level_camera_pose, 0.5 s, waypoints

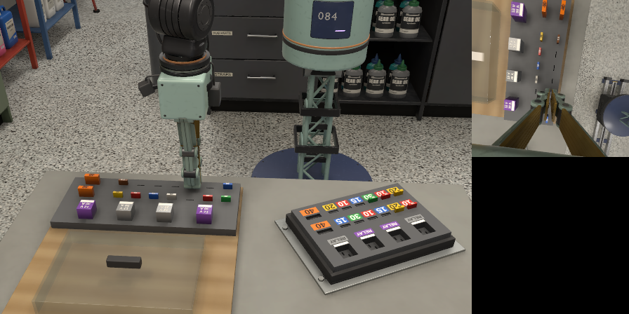R -90 607 855, 0 100 0, 7 0 100, 4. Base. Camera 659, 0 55 84, 100 0 0
R478652464500600500507500600004 B500500500

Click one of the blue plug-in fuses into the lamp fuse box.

R483643462500600500506500600000
